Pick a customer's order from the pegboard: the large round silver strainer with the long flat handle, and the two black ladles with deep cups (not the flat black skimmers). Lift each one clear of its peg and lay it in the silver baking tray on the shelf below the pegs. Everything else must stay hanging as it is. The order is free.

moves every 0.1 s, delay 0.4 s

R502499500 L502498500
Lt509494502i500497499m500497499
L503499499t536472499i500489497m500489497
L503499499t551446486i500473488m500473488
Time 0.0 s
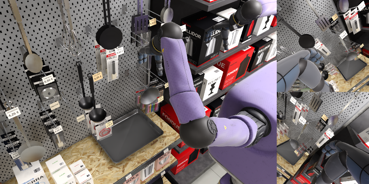C541 R589638481501600500439501579082t517489604i526592607m507592607e666610504 L514634432500600500561501421083t517511604i526408607m507408607e543626349

R503499499 Lt541426469i500472486m500472486
Lt504424459i500477485m500477485
Lt484446469i500488490m500488490
Lt484474485i500491491m500491491
Lt493493496i500497497m500497497
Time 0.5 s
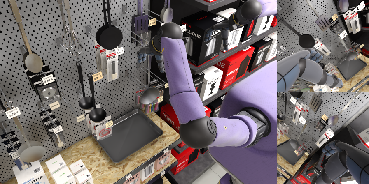C541 R589638481501600500439501579082t517489604i526592607m507592607e666610504 L514634432500600500561500421072t560478601i526391601m507391601e543626349

Li500512509m500512509
Lt501502502i500533517m500533517
Lt503504503i500541513m500541513
Lt502503502i500534507m500534507
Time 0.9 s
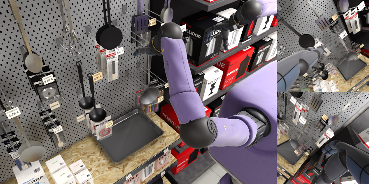C541 R589638481501600500439501579082t517489604i526592607m507592607e666610504 L514634432500600500561500421026t557415565i526374588m507374588e543626349

Lt503503501
Lt501501500i500511499m500511499
hold
hold
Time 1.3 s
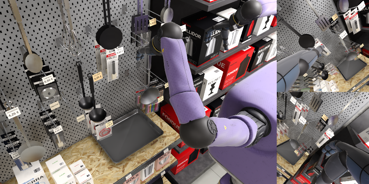C541 R589638481501600500439501579082t517489604i526592607m507592607e666610504 L514634432500600500561500421001t557416567i526399602m507399602e543626349

L498501498503498502500
L491505496507496505500
L482510493512493509500
L474515490517490512500
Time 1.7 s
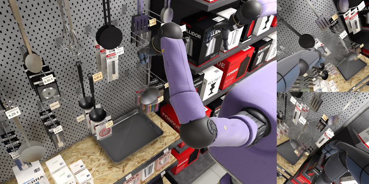C541 R589638481501600500439501579082t517489604i526592607m507592607e666610504 L514634432500600500561500421000t559419567i526421602m507421602e543626349

L472516489520489513500
L474514491520489511500
L476513493519489510500
L477512494521488509500
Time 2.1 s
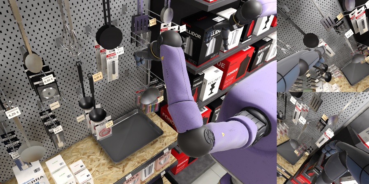C541 R589638481501600500439501579082t517489604i526592607m507592607e666610504 L507637430489598514566517427000t559419567i526421602m507421602e539640342

L478510495526486505500e490580527
L477507494528484504500e499569525
L477501492519480510500e503541515
L479497490509475516500
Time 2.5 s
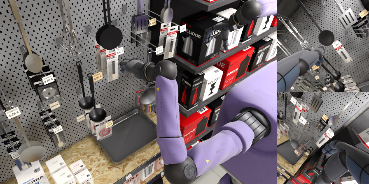C541 R589638481501600500439501579082t517489604i526592607m507592607e666610504 L494644427469587540572548450000t559419567i526421602m507421602e532672344

L485499493505473517500
L490505498505474516500
L495513503517479510500
L499521508531485503500
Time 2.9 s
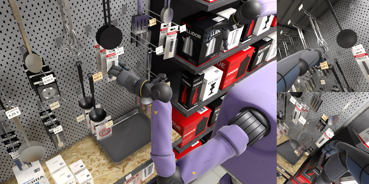C541 R589638481501600500439501579082t517489604i526592607m507592607e666610504 L484646425451567556574566485000t559419567i526422602m507421602e531691351

L503525513539489500500
L509526517540492500500e519550549
L521527524536494501500e525545550
L532526531530494502500e529539551
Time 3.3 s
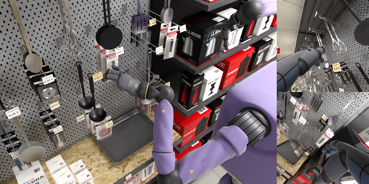C541 R589638481501600500439501579082t517489604i526592607m507592607e666610504 L478650424421544542557577528000t559419567i526422602m507422602e533704360

L541521536520495504500e527529545
L545516537509497505500e524520535
L545513536503499505500e521515530
L545512535502500504500e520512528
